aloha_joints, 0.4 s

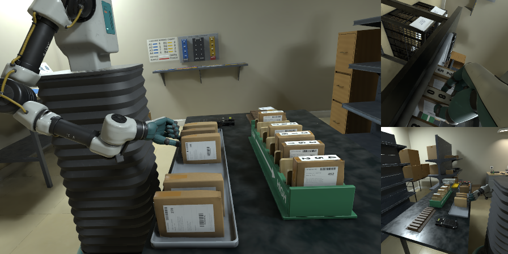R joints -32 25 97 -60 34 -6, 332 -223 802, 91 0 -41, 0 100 0, 14, tips 15 27 125, 15 67 126, 7 44 74, -10 40 66, -21 39 60. Torso joints 381. Base. Camera 434 -962 1093, -9 95 -31, 99 7 -9
[-0.563, 0.437, 1.685, -1.056, 0.596, -0.098, 0.14, 0.015, 0.027, 0.125, 0.015, 0.067, 0.126, 0.007, 0.044, 0.074, -0.010, 0.040, 0.066, -0.021, 0.039, 0.060, 0.381, 0.000, 0.000, 0.000]

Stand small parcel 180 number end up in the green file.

[-0.563, 0.437, 1.685, -1.056, 0.596, -0.097, 0.00, 0.016, 0.036, 0.123, 0.016, 0.058, 0.123, 0.007, 0.044, 0.071, -0.010, 0.040, 0.063, -0.020, 0.039, 0.056, 0.381, 0.000, 0.000, 0.000]
